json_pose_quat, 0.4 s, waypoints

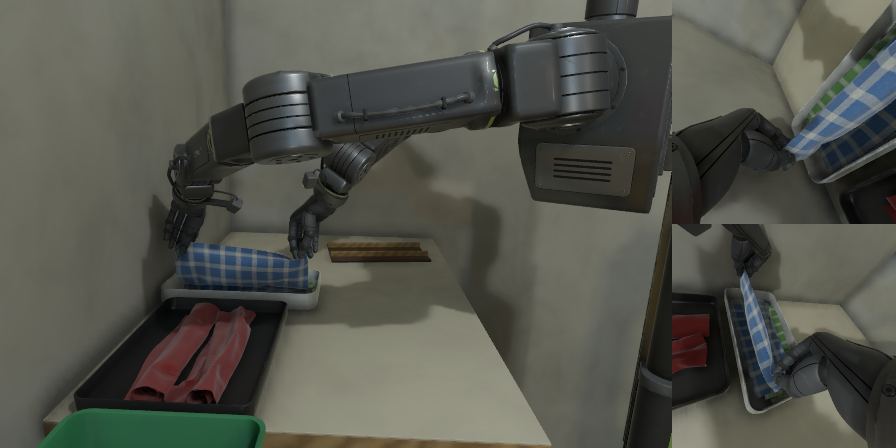R 500 128 102, -7 24 -97, 95 -28 -14, 0, tips 15 40 102, 19 47 105, 3 43 103, -11 42 102, -23 44 92. L 687 246 106, 26 22 -94, -65 76 0, 0, tips 13 -35 105, 20 -42 106, 2 -42 106, -10 -38 103, -23 -40 92. Base. Camera -33 826 373, 53 -81 -24, -83 -55 2
{"right": {"position": [0.500, 0.128, 0.102], "rotation": [0.117, -0.798, -0.589, -0.042], "gripper": 0.000, "thumb": [0.015, 0.040, 0.102], "index": [0.019, 0.047, 0.105], "middle": [0.003, 0.043, 0.103], "ring": [-0.011, 0.042, 0.102], "little": [-0.023, 0.044, 0.092]}, "left": {"position": [0.687, 0.246, 0.106], "rotation": [0.163, -0.339, 0.925, 0.059], "gripper": 0.000, "thumb": [0.013, -0.035, 0.105], "index": [0.020, -0.042, 0.106], "middle": [0.002, -0.042, 0.106], "ring": [-0.010, -0.038, 0.103], "little": [-0.023, -0.040, 0.092]}, "base": [0.000, 0.000, 0.000]}

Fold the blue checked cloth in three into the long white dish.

{"right": {"position": [0.500, 0.127, 0.094], "rotation": [0.109, -0.801, -0.588, -0.036], "thumb": [0.015, 0.051, 0.096], "index": [0.017, 0.037, 0.101]}, "left": {"position": [0.688, 0.245, 0.098], "thumb": [0.015, -0.058, 0.095], "index": [0.016, -0.029, 0.100], "middle": [0.004, -0.033, 0.102], "ring": [-0.010, -0.039, 0.103]}}
